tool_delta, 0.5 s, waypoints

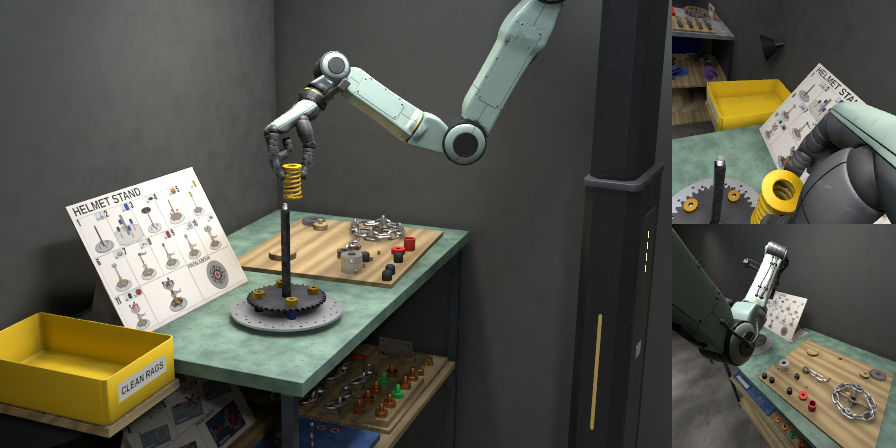R -98 469 2072, 9 94 -33, -94 -3 -34, 17, tips 19 31 148, 20 80 150, 8 54 75, -13 52 67. Camera 763, 0 27 96, 100 0 0

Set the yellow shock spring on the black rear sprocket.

R588543507500500500485t502518496i502483495m500500500r500500500
